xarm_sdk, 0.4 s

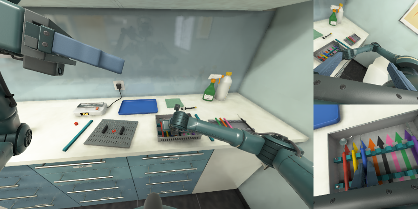R 544 -91 22, 60 4 -80, 6 -100 -1, 8. L 326 73 418, 21 -89 -41, -90 -33 27, 110. Base. Head -1 34. Camera 118 -2 468, 83 -2 -55, -3 -100 0
right.set_servo_cartesian([543.6, -91.4, 22.2, -179.5, -36.6, 3.1])
right.set_gripper_position(62)
left.set_servo_cartesian([325.9, 72.7, 418.0, 147.2, -60.6, -40.5])
left.set_gripper_position(850)
base.move(0.0, 0.0, 0.0)
head.move(-1.5, 33.6)

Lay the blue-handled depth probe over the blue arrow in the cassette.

right.set_servo_cartesian([543.7, -91.5, 22.3, -180.2, -36.6, 3.4])
right.set_gripper_position(178)
left.set_servo_cartesian([325.9, 72.8, 418.0, 147.3, -60.6, -40.6])
base.move(-0.1, 0.1, 0.0)
head.move(-1.3, 33.5)
